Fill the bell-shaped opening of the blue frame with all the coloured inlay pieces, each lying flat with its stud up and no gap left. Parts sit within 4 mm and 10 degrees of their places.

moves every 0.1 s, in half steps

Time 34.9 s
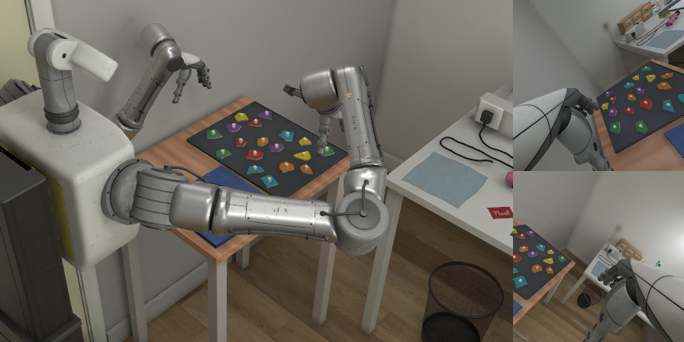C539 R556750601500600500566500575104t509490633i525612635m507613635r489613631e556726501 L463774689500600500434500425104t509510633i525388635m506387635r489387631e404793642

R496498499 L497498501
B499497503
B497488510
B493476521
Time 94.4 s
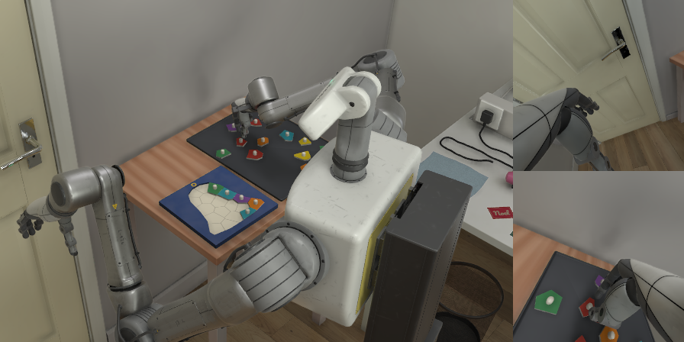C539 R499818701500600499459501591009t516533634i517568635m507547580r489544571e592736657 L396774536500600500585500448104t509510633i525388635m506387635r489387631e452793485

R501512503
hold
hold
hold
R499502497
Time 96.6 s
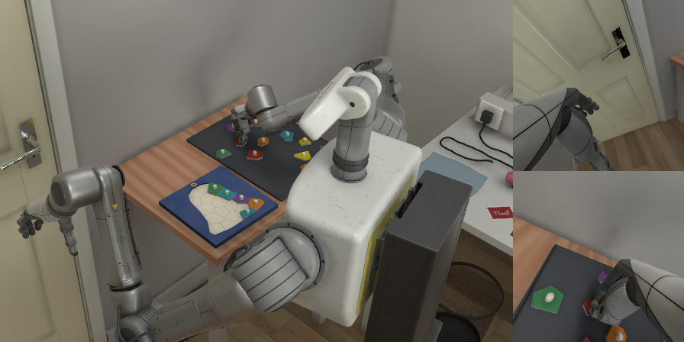C539 R499824701500600500459500591002t516537634i517563635m507547579r489544570e591741656 L396774536500600500585500448104t509510633i525388635m506387635r489387631e452793485

R501490496t500503499i500497499m500500497
R502478497r500500498
R501460488500496500500
R500446471500488500500
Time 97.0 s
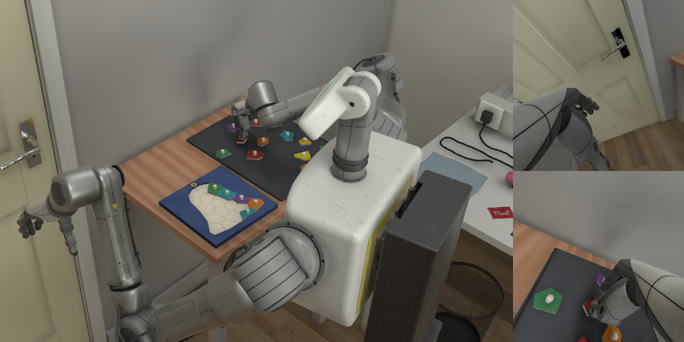C539 R499819700500600500458500591002t516537634i517562635m507547577r489544568e592738656 L396774536500600500585500448104t509510633i525388635m506387635r489387631e452793485

R501446448500474500500
R502460425500460500500e533456498
R501476407500442500500e534456496
R501490400500426500500
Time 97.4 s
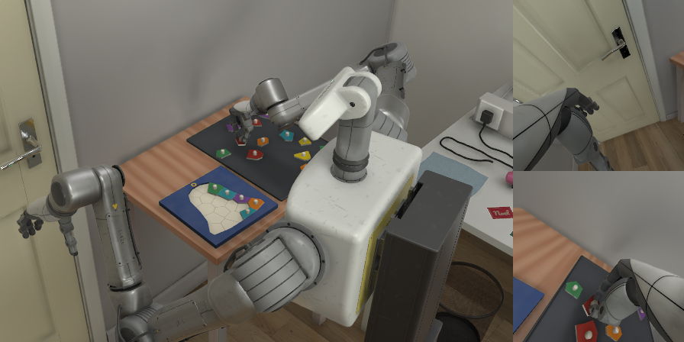C539 R500812685500600501431499572002t516537634i517562635m507547577r489544568e599729656 L396774536500600500585500448104t509510633i525388635m506387635r489387631e452793485

R501496400498418499500
R503498398497414501500
R501496400497414501500
R503498398497414501500
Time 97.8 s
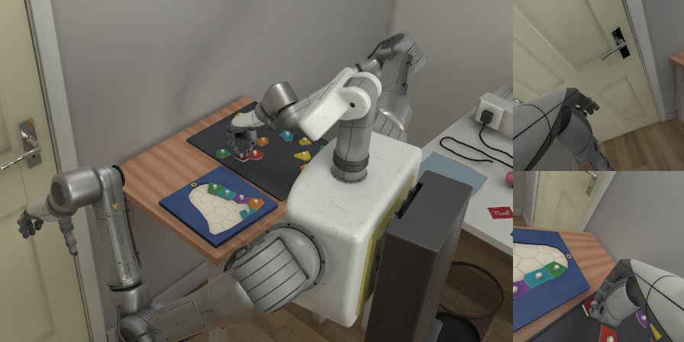C539 R500812664500600501402500520002t516537634i517562635m507547577r489544568e603721655 L396774536500600500585500448104t509510633i525388635m506387635r489387631e452793485

R501498400497414501500
R502498403499416502500
R501498405500416500500
R500498402498416499500
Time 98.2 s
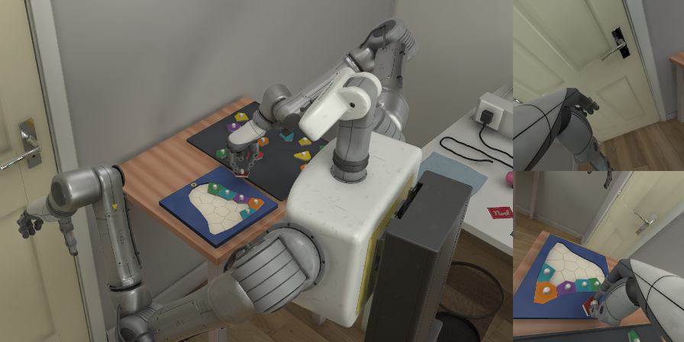C539 R500812645500600501408500461002t516537634i517562635m507547577r489544568e597713656 L396774536500600500585500448104t509510633i525388635m506387635r489387631e452793485

R499500396498418499500
R499504396498426499500e442512512
R500514409498442499500
R500526431498460499500
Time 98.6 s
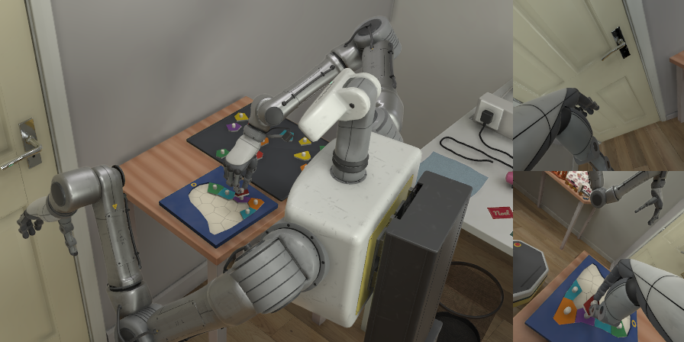C539 R500814628499600501433500426002t516537634i517562635m507547577r489544568e587713658 L396774536500600500585500448104t509510633i525388635m506387635r489387631e452793485

R501534455498478499500
R500530478498490499500
R501522491
hold
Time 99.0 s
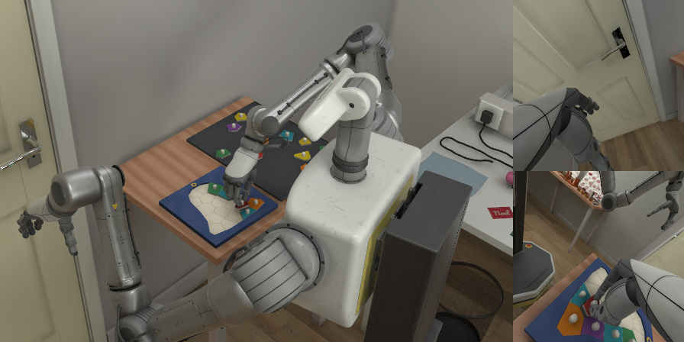C539 R501820623500600499441500419002t516537634i517562635m507547577r489544568e583718659 L396774536500600500585500448104t509510633i525388635m506387635r489387631e452793485

hold
hold
R501500498
R500502500
R500506500
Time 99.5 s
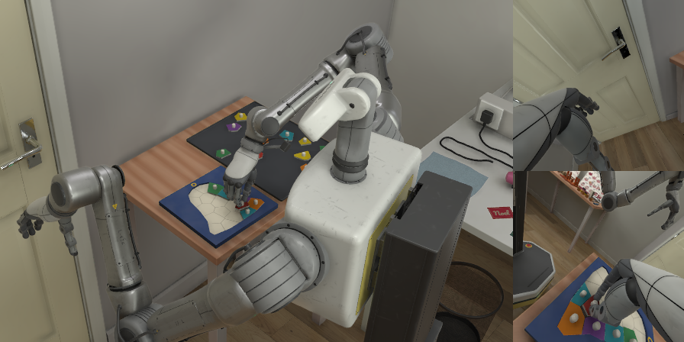C539 R501821623500600500441500419002t516537634i517562635m507547577r489544568e582719659 L396774536500600500585500448104t509510633i525388635m506387635r489387631e452793485

R501506498
R502506497
R505504496502502501500
hold
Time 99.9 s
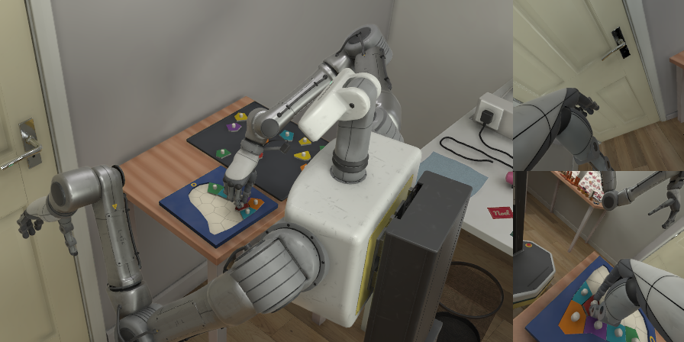C539 R501822623500600500440500420002t516537634i517562635m507547577r489544568e582720659 L396774536500600500585500448104t509510633i525388635m506387635r489387631e452793485

R504500498500502500500
R504500498
hold
hold
